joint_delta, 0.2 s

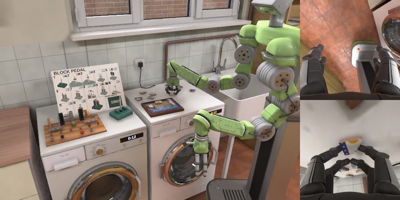R joints 25 0 57 55 112 129 108, 485 -490 876, -4 -39 -92, 99 -11 1, 36, tips 18 -25 146, 18 26 146, -18 8 141, -18 -7 141. L joints 11 -36 62 85 57 -144 136, 381 257 811, 0 0 -100, 0 -100 0, 126, tips 18 74 147, 18 -74 147, -18 -74 147, -18 74 147. Torso joints 673. Base. Camera 567 1179 1603, 5 -90 -43, -100 -5 -1

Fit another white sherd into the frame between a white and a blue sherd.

R493486537503487520443485t500509498i500486497m500506503r500494503 B500500500
